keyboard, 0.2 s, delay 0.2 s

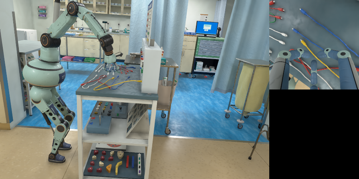R -140 389 1516, 17 93 33, -9 35 -93, 21, tips 0 -18 133, 16 9 133, -16 9 133. Base. Camera 1336, 2 33 94, 100 -7 0

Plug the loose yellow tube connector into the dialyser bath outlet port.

> a5 f15 w11 i4 e2 j1 x1
